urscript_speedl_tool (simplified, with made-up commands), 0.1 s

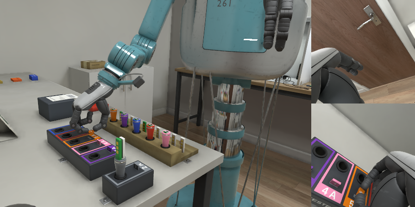R -163 257 576, 0 100 0, -84 0 -54, 3, tips 18 33 106, 18 59 108, 6 44 68. L 207 3 437, 0 100 0, 39 0 92, 96, tips 15 12 123, 21 -106 124, 4 -106 125. Base. Camera 313, 1 28 96, 100 -4 0

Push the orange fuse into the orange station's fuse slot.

right: speedl(in_tool([-0.030, 0.008, -0.001, 0.00, 0.00, 0.66]), a=5)
right: rq_move(253)
right: set_thumb([0.000, 0.000, 0.000])
right: set_index([0.000, 0.000, 0.000])
right: set_middle([0.000, 0.000, 0.000])
left: speedl(in_tool([0.000, 0.000, 0.000, 0.00, 0.00, 0.00]), a=5)
left: rq_move(0)
left: set_thumb([0.000, 0.000, 0.000])
left: set_index([0.000, 0.000, 0.000])
left: set_middle([0.000, 0.000, 0.000])
set_base([0.000, 0.000, 0.00])
